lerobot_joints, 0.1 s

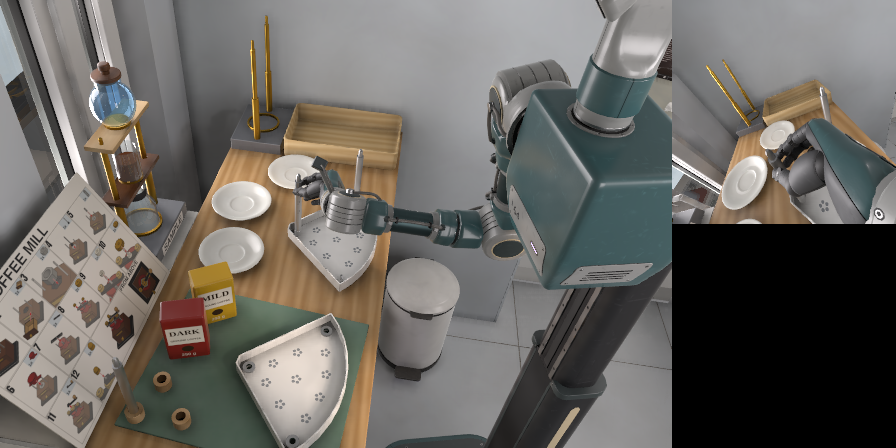R joints -14 8 8 114 -52 -82 144, 385 -433 159, 66 -52 -54, -62 -78 -1, 8, tips 15 32 124, 22 55 126, 3 54 126, -13 47 122, -28 49 109. Torso joints 894. Base. Camera 463 564 993, -12 -72 -69, -99 11 5
{"j1.pos": -14.1, "j2.pos": 7.9, "j3.pos": 8.3, "j4.pos": 113.6, "j5.pos": -52.1, "j6.pos": -82.0, "j7.pos": 143.5, "grip.pos": 8, "thumb_x.pos": 14.8, "thumb_y.pos": 31.6, "thumb_z.pos": 123.8, "index_x.pos": 21.9, "index_y.pos": 55.1, "index_z.pos": 126.1, "middle_x.pos": 3.1, "middle_y.pos": 53.5, "middle_z.pos": 125.9, "ring_x.pos": -12.6, "ring_y.pos": 46.7, "ring_z.pos": 121.7, "little_x.pos": -27.5, "little_y.pos": 49.2, "little_z.pos": 109.3, "t1.pos": 894.4, "forward.pos": 0.0, "left.pos": 0.0, "turn_left.pos": 0.0}

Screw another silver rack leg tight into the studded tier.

{"j1.pos": -8.0, "j2.pos": 5.1, "j3.pos": 8.1, "j4.pos": 108.5, "j5.pos": -57.2, "j6.pos": -90.3, "j7.pos": 146.3, "grip.pos": 0, "thumb_x.pos": 19.8, "thumb_y.pos": 69.4, "thumb_z.pos": 104.9, "index_x.pos": 18.8, "index_y.pos": 29.0, "index_z.pos": 112.0, "middle_x.pos": 5.4, "middle_y.pos": 37.7, "middle_z.pos": 116.9, "ring_x.pos": -12.6, "ring_y.pos": 46.6, "ring_z.pos": 121.7, "little_x.pos": -27.4, "little_y.pos": 49.2, "little_z.pos": 109.3, "t1.pos": 893.6, "forward.pos": -0.1, "left.pos": 0.0, "turn_left.pos": 0.0}
